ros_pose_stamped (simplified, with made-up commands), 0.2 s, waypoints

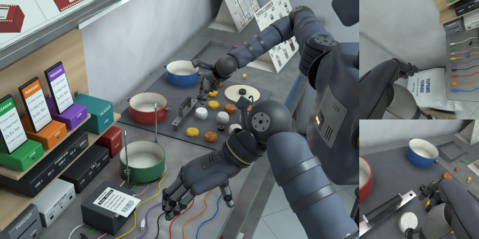R 350 -567 105, 27 -1 -96, -4 -100 0, 41, tips 15 9 125, 15 85 125, 6 44 74, -10 40 66, -22 39 60. L 475 270 375, 0 0 -100, -100 0 0, 96, tips 15 12 123, 21 -106 124, 4 -106 125, -13 -107 122, -28 -104 102. Base. Camera 575 861 973, -8 -82 -56, -100 8 2
right_pose: {position: {x: 0.3496, y: -0.5669, z: 0.1049}, orientation: {x: 0.991, y: -0.018, z: 0.134, w: 0.004}}
right_gripper: {position: 0.0406}
right_thumb: {thumb_x: 0.0151, thumb_y: 0.0087, thumb_z: 0.1245}
right_index: {index_x: 0.0151, index_y: 0.0849, index_z: 0.1251}
right_middle: {middle_x: 0.0062, middle_y: 0.0436, middle_z: 0.0743}
right_ring: {ring_x: -0.0101, ring_y: 0.0401, ring_z: 0.0663}
right_little: {little_x: -0.0217, little_y: 0.0393, little_z: 0.0599}
left_pose: {position: {x: 0.4751, y: 0.2701, z: 0.3745}, orientation: {x: 0.707, y: -0.707, z: 0.000, w: 0.001}}
left_gripper: {position: 0.0960}
left_thumb: {thumb_x: 0.0151, thumb_y: 0.0120, thumb_z: 0.1231}
left_index: {index_x: 0.0211, index_y: -0.1057, index_z: 0.1242}
left_middle: {middle_x: 0.0040, middle_y: -0.1062, middle_z: 0.1253}
left_ring: {ring_x: -0.0125, ring_y: -0.1069, ring_z: 0.1215}
left_little: {little_x: -0.0281, little_y: -0.1044, little_z: 0.1022}
base: {forward: 0.0000, left: 0.0000, turn_left: 0.000}

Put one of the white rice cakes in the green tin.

right_pose: {position: {x: 0.3498, y: -0.5666, z: 0.0491}, orientation: {x: 0.991, y: -0.018, z: 0.133, w: 0.004}}
right_gripper: {position: 0.0344}
right_thumb: {thumb_x: 0.0151, thumb_y: 0.0122, thumb_z: 0.1245}
right_index: {index_x: 0.0151, index_y: 0.0809, index_z: 0.1251}
right_middle: {middle_x: 0.0062, middle_y: 0.0433, middle_z: 0.0745}
right_ring: {ring_x: -0.0101, ring_y: 0.0401, ring_z: 0.0653}
right_little: {little_x: -0.0210, little_y: 0.0392, little_z: 0.0598}
left_pose: {position: {x: 0.4742, y: 0.2710, z: 0.3750}, orientation: {x: 0.707, y: -0.707, z: 0.000, w: 0.001}}
